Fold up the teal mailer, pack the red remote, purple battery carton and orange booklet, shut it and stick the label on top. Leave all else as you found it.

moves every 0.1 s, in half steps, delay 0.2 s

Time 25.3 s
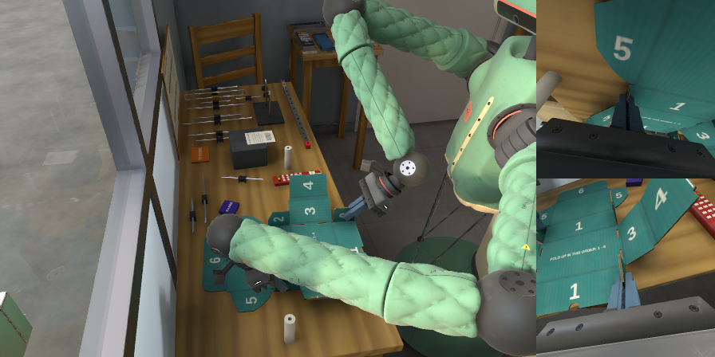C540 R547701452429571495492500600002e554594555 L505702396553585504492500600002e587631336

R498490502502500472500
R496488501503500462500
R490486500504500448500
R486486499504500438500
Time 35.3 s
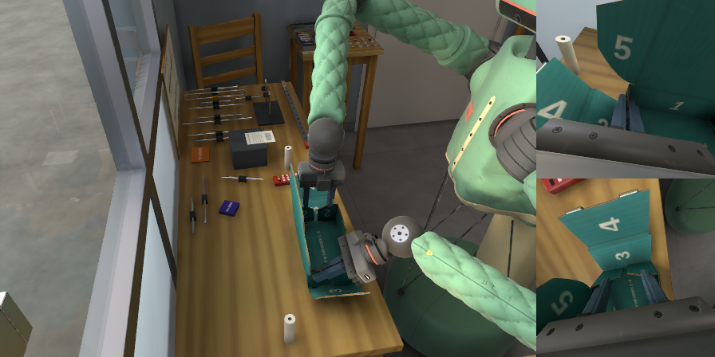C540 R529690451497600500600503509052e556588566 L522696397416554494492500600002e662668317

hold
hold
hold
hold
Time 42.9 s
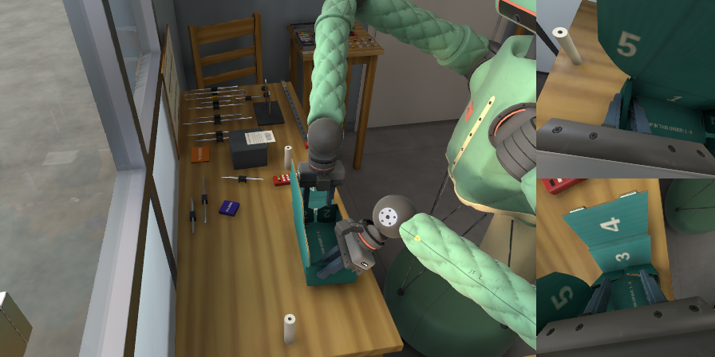C540 R528690451497600500600503509050e556588566 L525693398433574495491499600016e653663317

L502532498
L502502498
L500494500
L500494500498498500490
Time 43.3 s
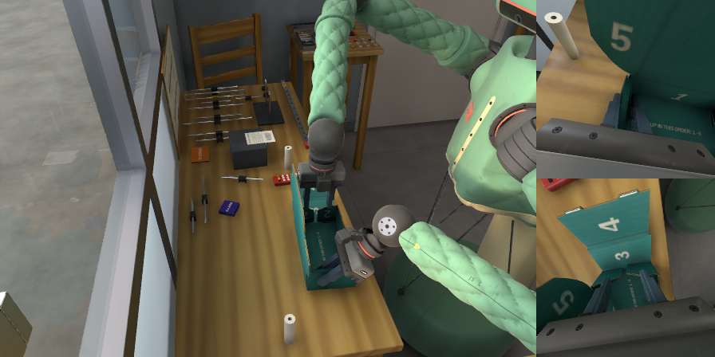C540 R529690451497600499600503508050e556588566 L525698398433574495491499600018e655664317

L500490500
L500486500
L500486500
L500488500
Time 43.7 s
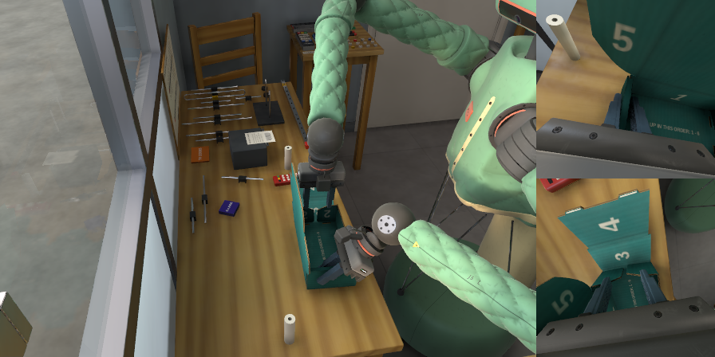C540 R529690451497600499600503508050e556588566 L525696398433574495491499600015e654664317

L500490500498500500500
L500494500498500500494
hold
hold
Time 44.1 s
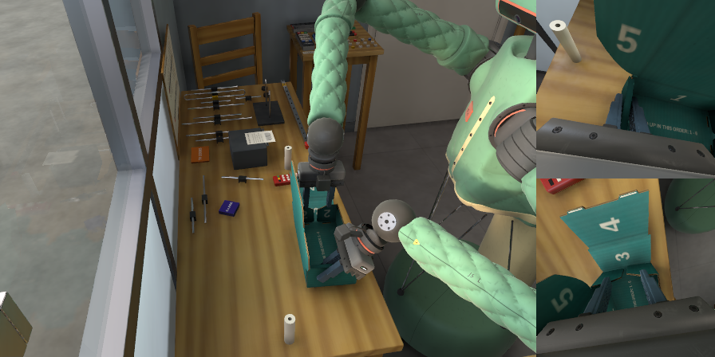C540 R529690451497600499600503508050e556588566 L525695398434575494491500600013e654664317

L500490502
L500484502
L500482500500500502504
L502484500
L502486500
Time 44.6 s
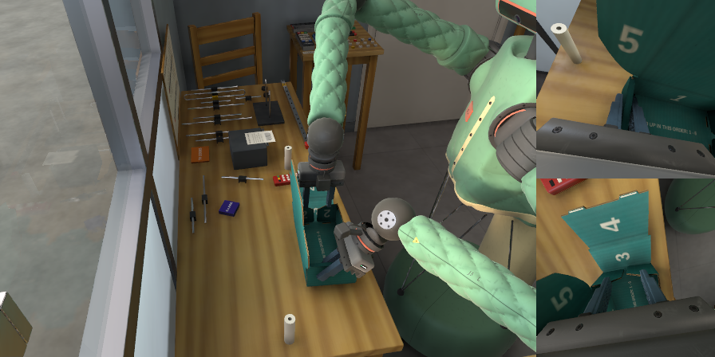C540 R528690452497600500600503509050e556588566 L525694398434575494491500600012e653663317

hold
hold
L502494500
hold
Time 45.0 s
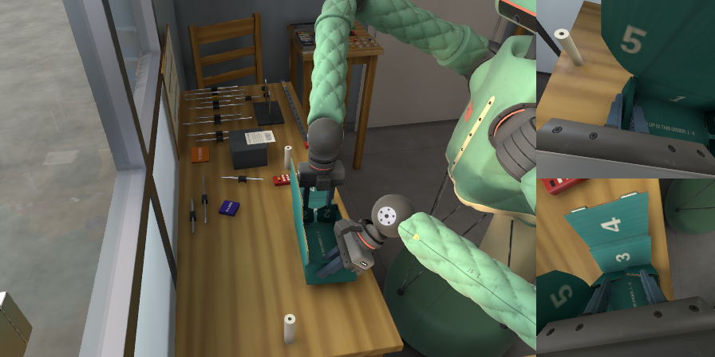C540 R528690452497600500600503509050e556588566 L525692398434575493491501600012e652663317

hold
L502520500
L502544500e508508502
L504546503
L503534505
L501530504
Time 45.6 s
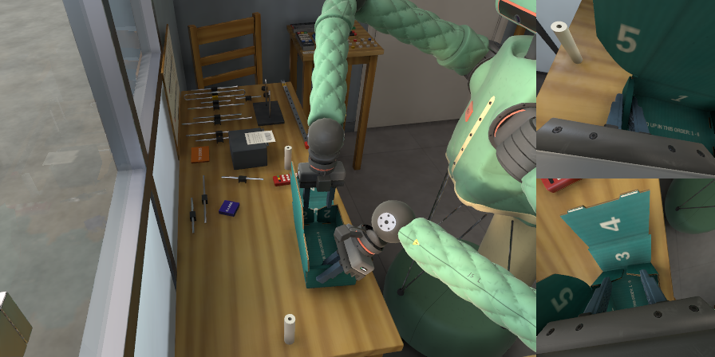C540 R529690451497600500600503509050e556587566 L525698397433574494491499600010e655664317

L501528504
L499530504
L497530504
L497528504
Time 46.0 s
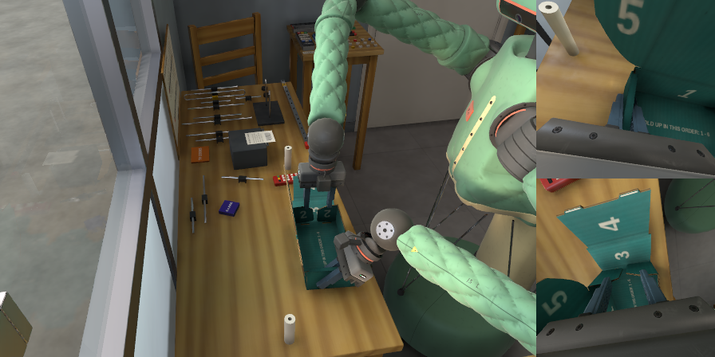C540 R529690451497600499600503509050e555588566 L525702397435576495492500600010e654663317

hold
hold
hold
L495530503
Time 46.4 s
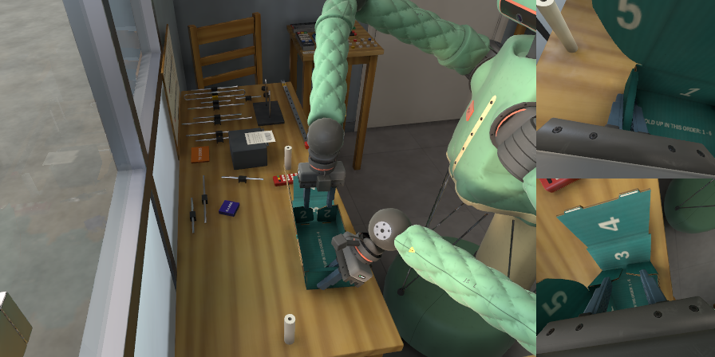C540 R529690451497600499600503508050e555588566 L526702397437577495492500600010e653663317

L495536503
L495536503
L493534503
hold
hold
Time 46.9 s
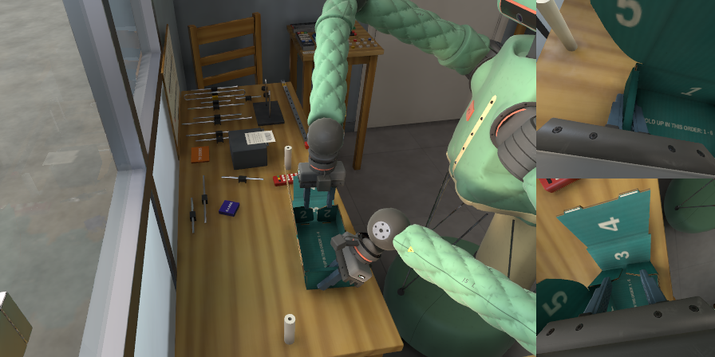C540 R529690451498600499600503508049e555589566 L526703398438579495492500600010e652662316

L493504503499498516510
L493480503499498516505e514516501
L491466502
L497466504
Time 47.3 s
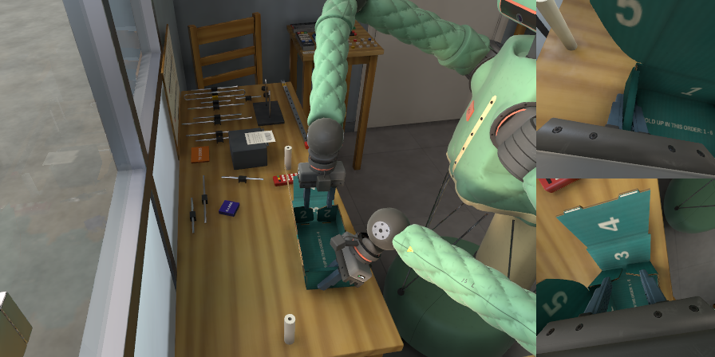C540 R529691451498600499600502508049e555589566 L526703398438578495491500600011e652663317

L504478503
L502488500499500504493
L502490500
L502488502
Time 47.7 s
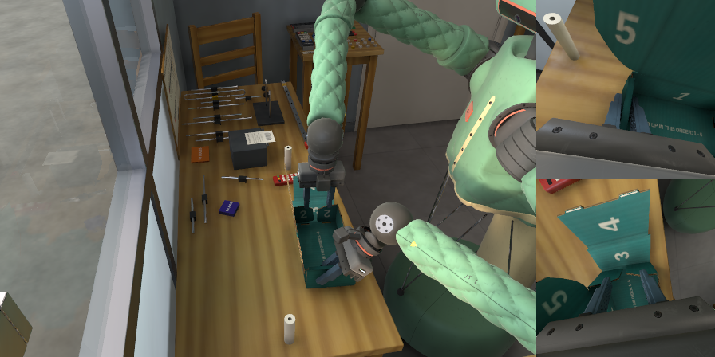C540 R529690451498600499600502508049e556588566 L525697398434575494491500600010e653664317

L502486502
L502486500
hold
L502494500
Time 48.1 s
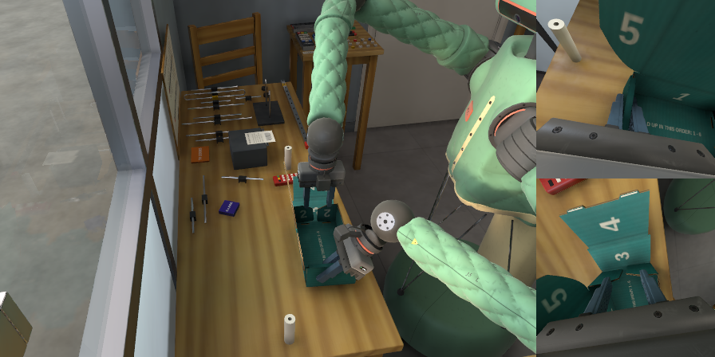C540 R529690452498600500600502509049e556588566 L525695398434575493491501600011e653663317

hold
hold
L502510500
L502524500
L502530500
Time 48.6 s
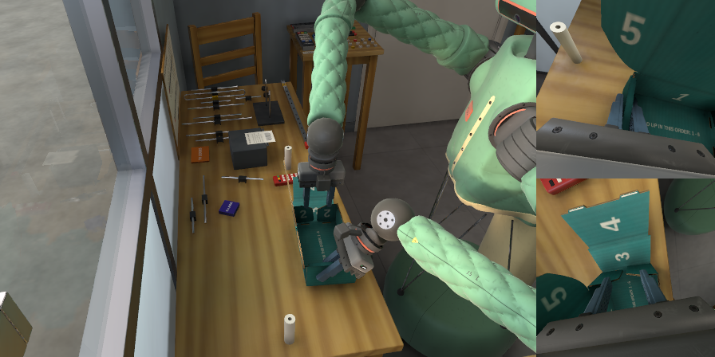C540 R529690451498600500600502509049e556588566 L525696398434574493491501600010e653663317

L504528503
L503528505e498506500
L501528504e492502500
L501528504e494498499
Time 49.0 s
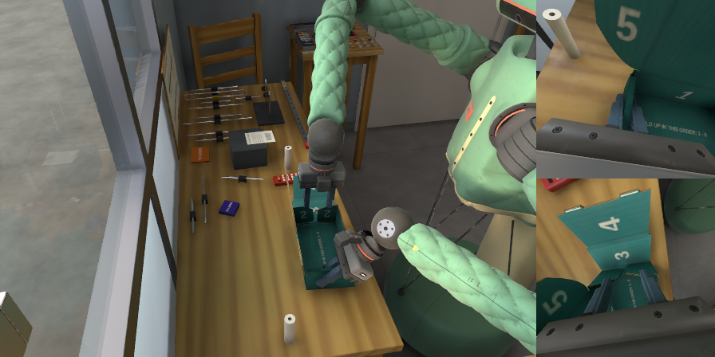C540 R529690451497600499600503509049e555588566 L525701397433574494492500600010e655664317

L499530504
L499530504
hold
L497526504
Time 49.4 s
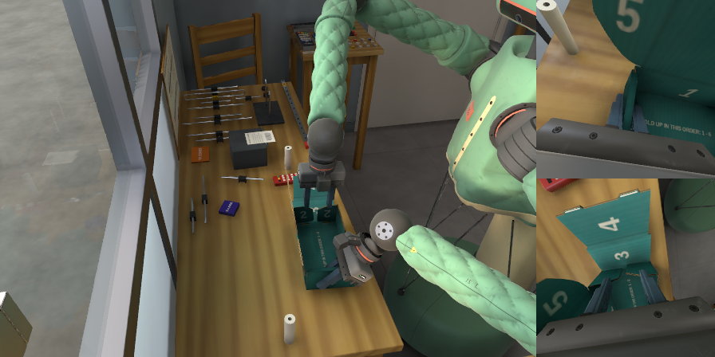C540 R529690451498600499600503508049e555588566 L525702397436576494492500600010e653663317

hold
R501514506 L495522503
R501504506 L495514503
R503486507502500502491 L495506503
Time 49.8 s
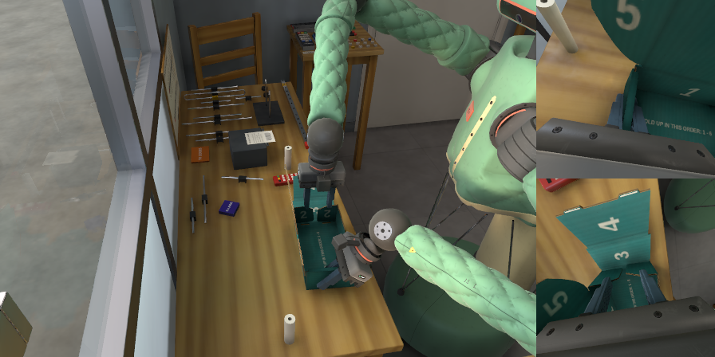C540 R529690451498600499600502508049e555589566 L526702397436577495492500600010e653663317

R513456509e515470499 L495504503
R524430511501496504512
R522432525506478509500
R510454543513458515500
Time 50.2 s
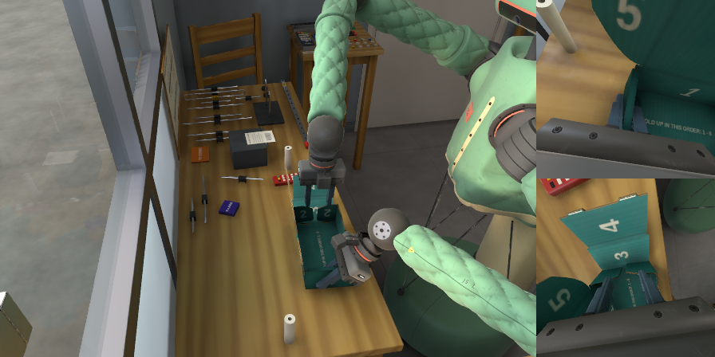C540 R530685452497600500600503508040e559582568 L525702398436577495492500600010e653663317

R497476555518444520500
R490490559520438522500
R486496560520436522500e514480523
R486496562522434523500e515478527
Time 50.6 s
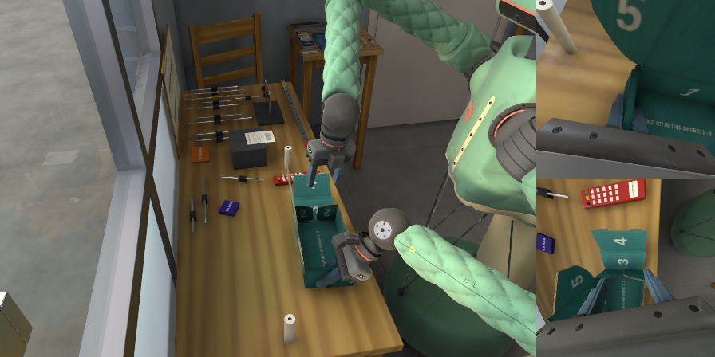C540 R531676463481598507587513548062e563575575 L525702398435576495492500600010e653663317

R486496560522434521500e514482533
R486496558520436520500e515484540
R486496560520436522500e517486546
R486496558520436522500e517488550
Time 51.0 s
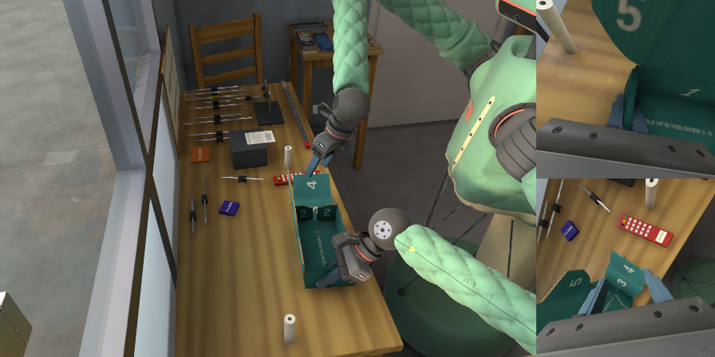C540 R528676475463593509555514582062e567569584 L525702398435576495492500600010e653663317

R487498555522436523500e517490550
R489504547520440522500e513496545
R485524534514456521500
R480542517506476520500
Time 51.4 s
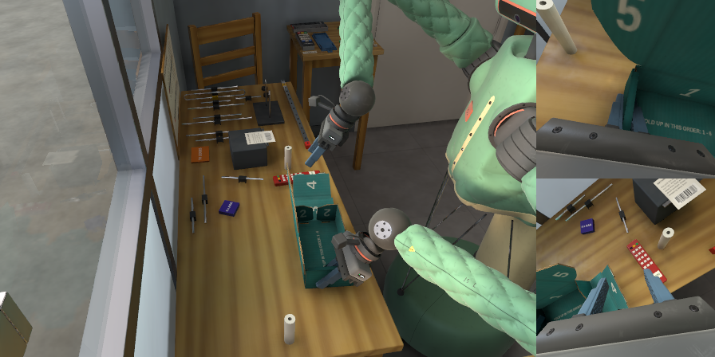C540 R524676488444583498502504600062e572566596 L525702398435576495492500600010e654663317

R483548503503490517500
R486544497499498514500
R492524498
R500506502
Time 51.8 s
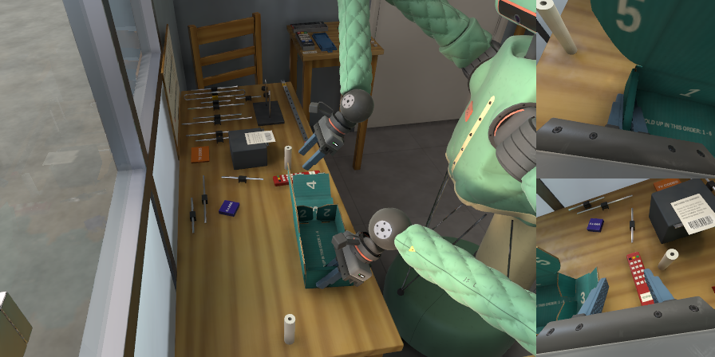C540 R520686489434575493490500600062e568571595 L525702398436576494491500600010e653663317

hold
hold
R499496485
R496488467e493498462
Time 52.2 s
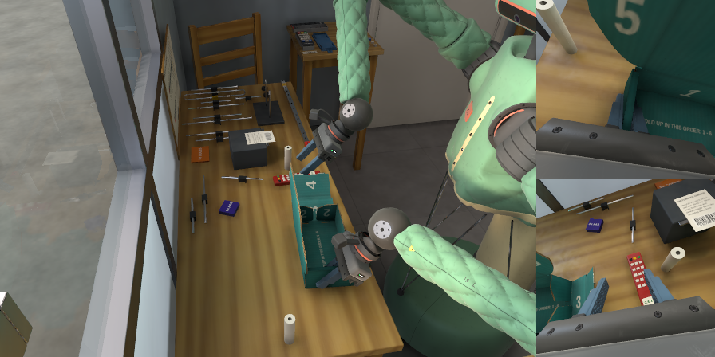C540 R520687490433574494491500600062e567572595 L525702398436576494491500600010e653663317

R501468441498502502500
R508452418492502500500
R510462408486500499500
R509478412484498499500e481520451
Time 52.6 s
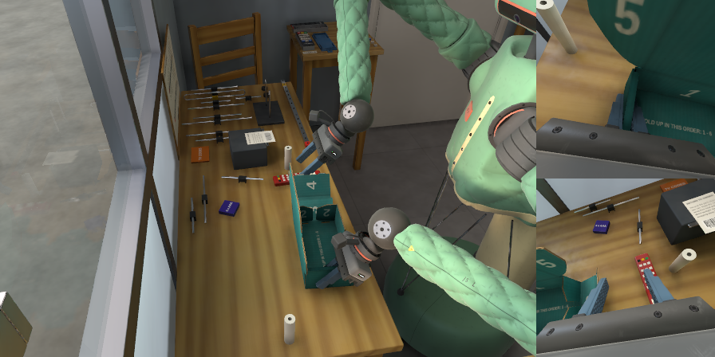C540 R520681477433574492492503600062e567570586 L525702398436576494491500600010e653663317

R510496420480498498500e478528457
R508510426478500498500
R508522436476500499500
R508530449478498500500
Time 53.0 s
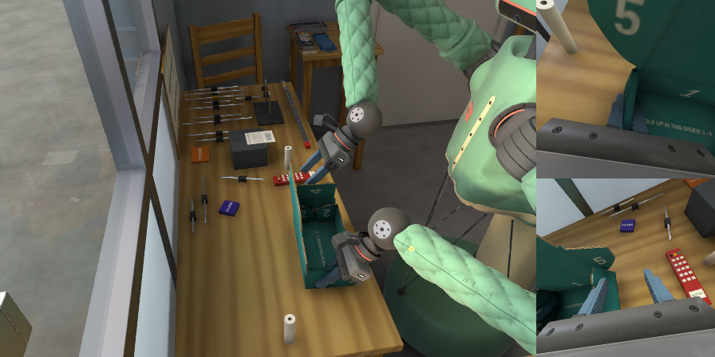C540 R521679461434574483492515598062e563575578 L525702398436576494491500600010e653663317

R506534458484498499500
R504530468492498498495
R502526480500500500500
R500524490508500502487
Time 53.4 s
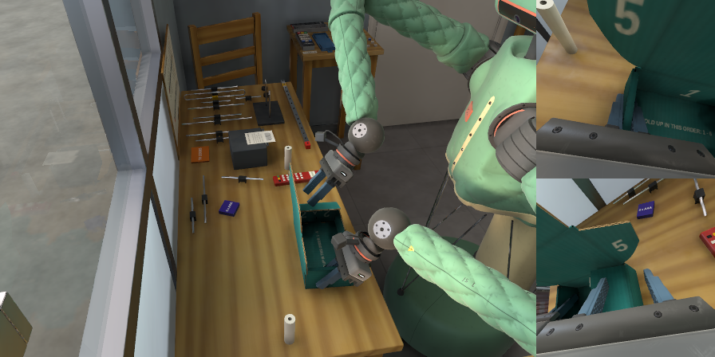C540 R522686450435571473492529595062e557585574 L525702398436577494491500600010e653663317

R497522495518500502500
R497520495524500503492
R497520495528500503500e510486429
R494520499526500501490e511490433
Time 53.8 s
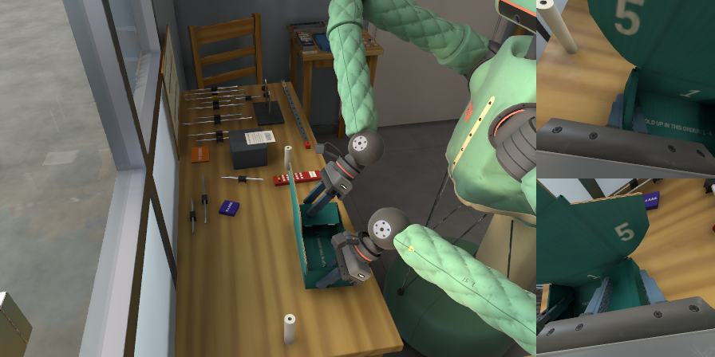C540 R521691447435573479491520598041e557585565 L525702398436577494491500600010e653663317

R495520505522500502500
R495518505514500501490
R494510511506500499486
R494504511502498500490 L499506504
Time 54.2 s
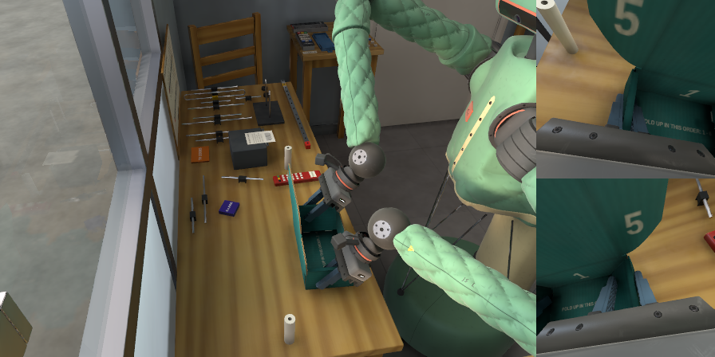C540 R520695448433574493492502600027e560582554 L525702398436577494491500600010e653663317

R496512511500500500490
R495522513500502500490
R495524513500502500490
hold
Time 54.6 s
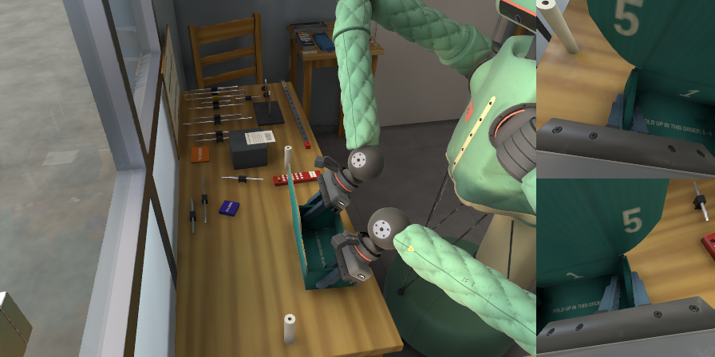C540 R520696449433574493491501600020e559582556 L525702397436577493490500600010e652662316

R496520511
R496518511507502497500
R496514511
R496510511
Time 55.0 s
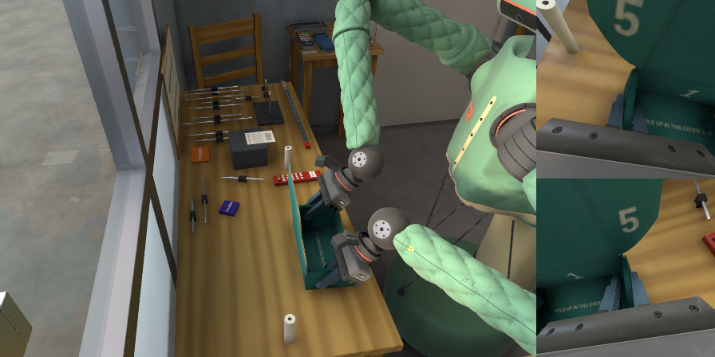C540 R520696449432573491491503600019e559583556 L525702397436577493490500600010e652662316

R496506511
R496500511
R496496509
R496492507
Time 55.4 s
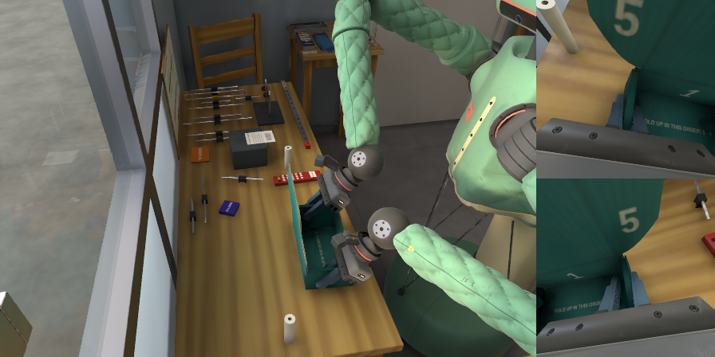C540 R520696449433574492491502600020e559582557 L525702398436577494490500600010e652663317

R496490507
hold
hold
hold
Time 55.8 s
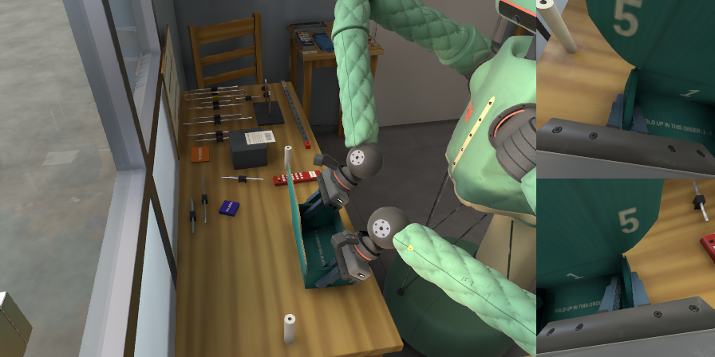C540 R519695449433574493490501600019e560582557 L525702398436577494490500600010e652663317

hold
R499506506508502502510
R499514504516502501500
R500516502520502502500e499514455
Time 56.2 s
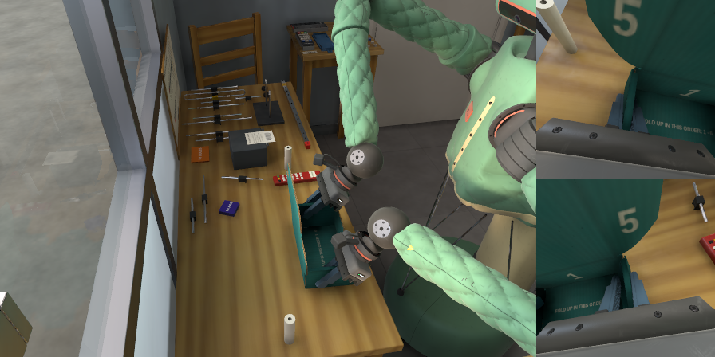C540 R519696449433574493490500600019e560582556 L525702398436576494490500600010e652663317

R500516498520502502500e491526462
Re485534483
R502502502504500501470e484530501
R501502504e487524502
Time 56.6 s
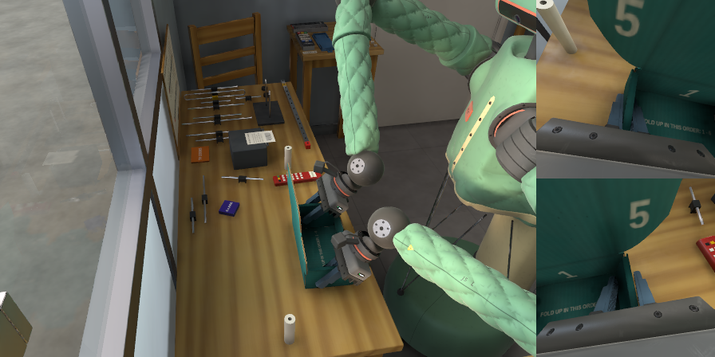C540 R519699449433574503491488599030e559585551 L525702398436576494490500600010e652663317

hold
R501502506
hold
R501502504500504498500
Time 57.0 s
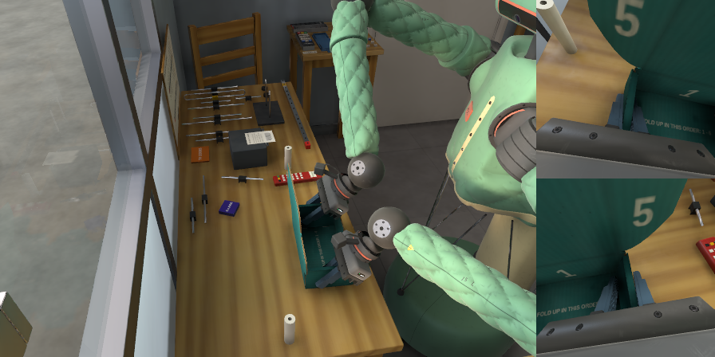C540 R519699449432573500490490599022e557587554 L525702398436576494490500600010e653663317

R501502504496504497500
R501500504496502499500
R502500500494502499500
R502498502494504499500
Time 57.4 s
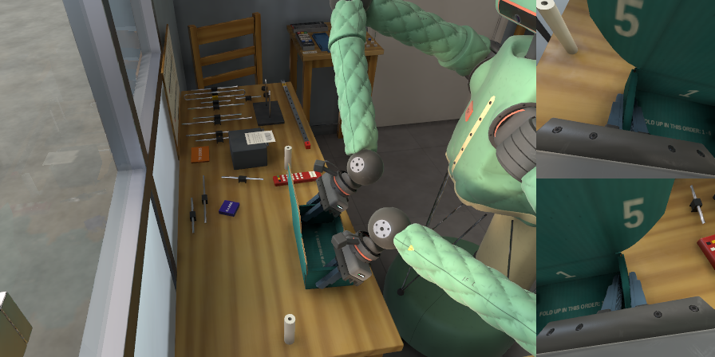C540 R519699450433574497490495599010e556588557 L525702398436576494490500600010e653663317

R502496502494502499500
R502496502494502499500
R500494502
hold
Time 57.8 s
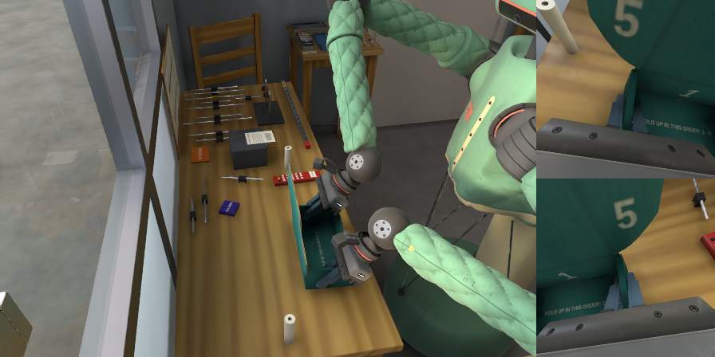C540 R519699450433574494491500600009e556589560 L525702398436576494491500600010e653663317

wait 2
R502504502500500500504
R502514502
R502522500
R502528500
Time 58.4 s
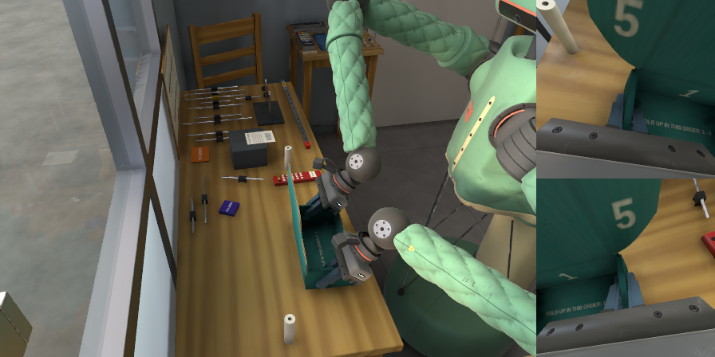C540 R519699450433574493491501600010e555589560 L525702398436576493490500600010e653663317

R500530502500502500504
R500528502
R500528502
R498528502
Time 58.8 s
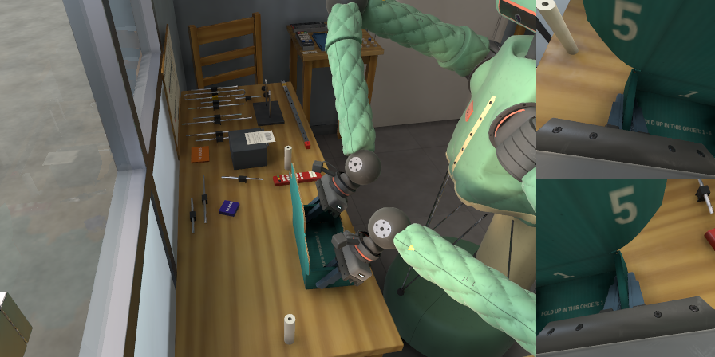C540 R519702450435576494491500600010e554591559 L525702398435576493490501600010e653663317

hold
hold
R500498500500500500500 L500498500500500500500
hold
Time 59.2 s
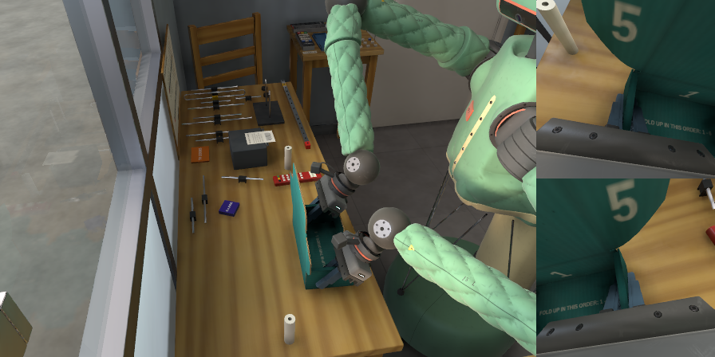C540 R520702450436577494491500600010e554592559 L525702398435576493490501600010e652663317

hold
hold
R504494503500500500500 L504494503500500500500
R504496503
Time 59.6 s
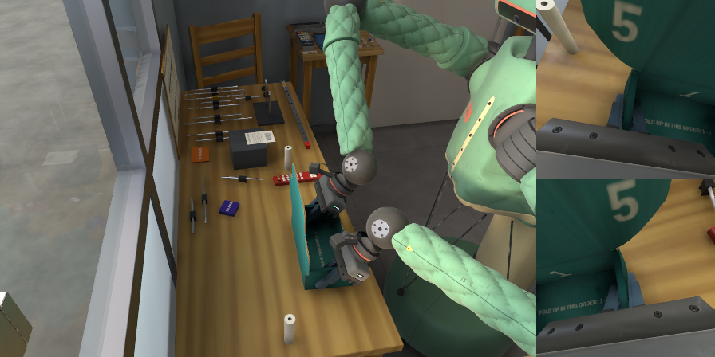C540 R519702450437577494491500600009e554591560 L525702397436577493490500600010e652663317

hold
hold
hold
R502496500500500500519 L504498501500500500519
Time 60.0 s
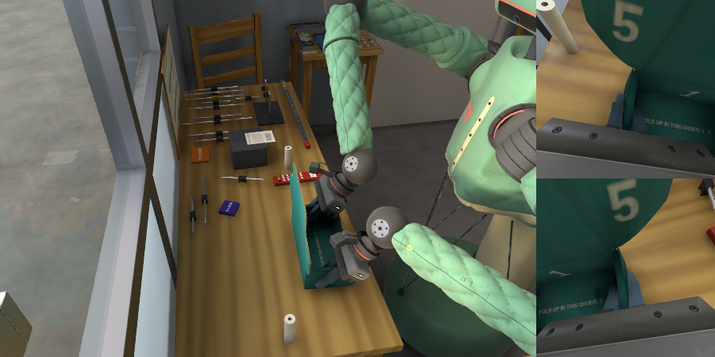C540 R519702450438578494491500600009e554591560 L525702398437577494490500600010e652662317

hold
hold
hold
hold
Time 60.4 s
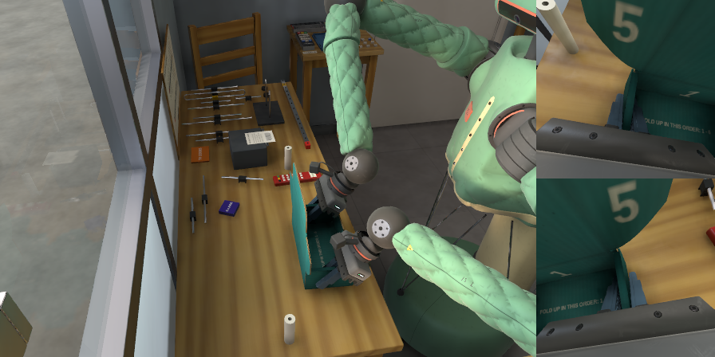C540 R519702450438578494491500600029e554591560 L525702398437577494490500600029e652662317

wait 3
R524486505 L516486503500500502500
R545468509500500500530 L529474506500502498500
R560440518 L542458506502502490500
R559424532501500494500 L546448505501500484504e504510501
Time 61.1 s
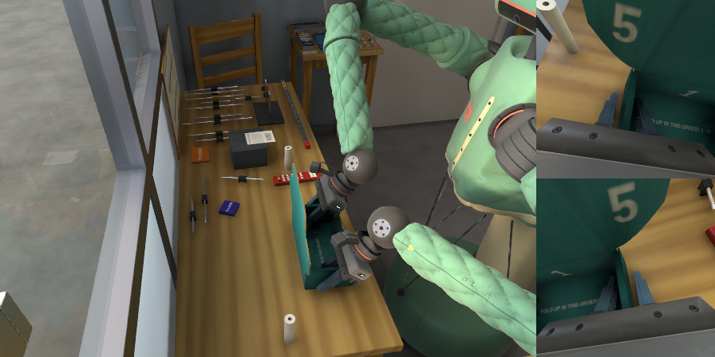C540 R522700450438578494491500600028e556588561 L527700398437577494490500600029e655664317

R533438568503498474500 L547444499502500482500
R503468600505494456500 L545446490501500484500
R485484619506494448500 L536454472500500490500
R482486623507494446500 L530462453
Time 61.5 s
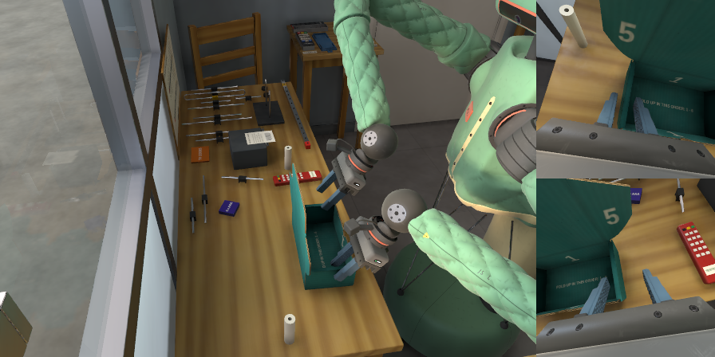C540 R532687461448585495490499599058e559582580 L537690398446584496491500600033e657666317

R485486617506494448500 L525472446e554534507
R488492610508496451500 L523478447500500502500e543534511
R490514590506496460500 L518480453
R492540560503498476500 L512482458499500504500
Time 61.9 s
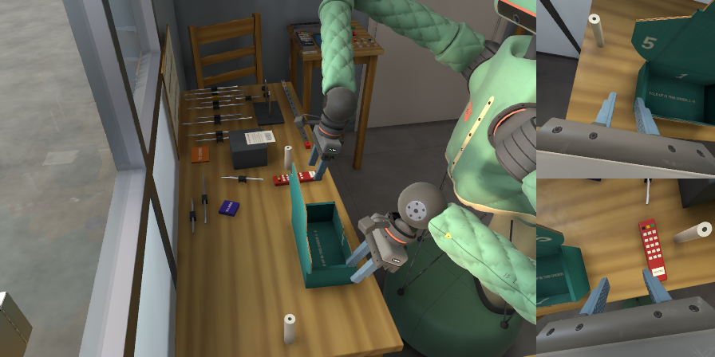C540 R528684490488599498484500599058e560592609 L543682386448585496491500600033e669673319

R496552532502500488500 L511484465
R500546510e485528491 L511488474
R502524502 L507492485
hold
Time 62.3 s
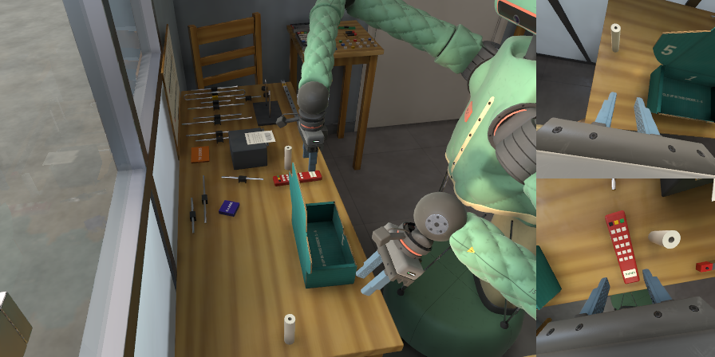C540 R526693498500600500483500599058e558601614 L545679379447584496492500600033e676677320

R502498502 L502496502
L502496502
R500502502
R497522504500498500500
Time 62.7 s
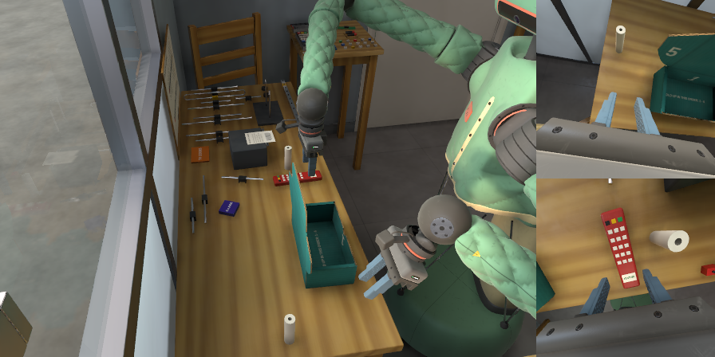C540 R526695498500600500484500599058e558601614 L546679378447584496492500600033e676677320

R495542505500496500500
R497544504
R500534502
R504518503
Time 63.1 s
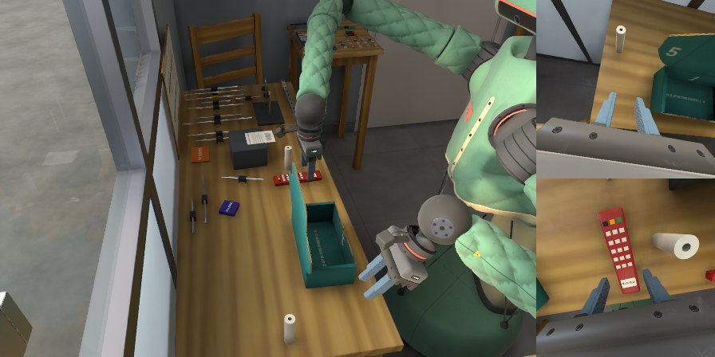C540 R525702498500600500482500598058e556606614 L546679378447584496492500600033e676677320

hold
R502496500
R502498500500500500474
R502498500
